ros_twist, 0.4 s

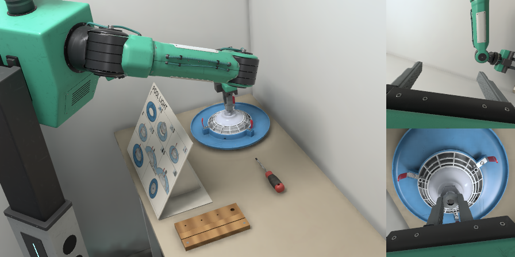R 627 -307 108, 0 0 -100, -70 -71 0, 27. L 412 -59 407, 57 -78 27, 14 -23 -96, 110. Base. Camera -864 -1083 1202, 69 44 -58, 47 -88 -10

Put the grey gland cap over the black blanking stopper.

right_twist: {linear: {x: -0.001, y: 0.001, z: -0.021}, angular: {x: 0.00, y: 0.00, z: 0.00}}
right_gripper: {position: 0.000}
left_twist: {linear: {x: 0.000, y: 0.000, z: 0.000}, angular: {x: 0.00, y: 0.00, z: 0.00}}
left_gripper: {position: 0.110}
cmd_vel: {linear: {x: 0.000, y: 0.000}, angular: {z: 0.000}}
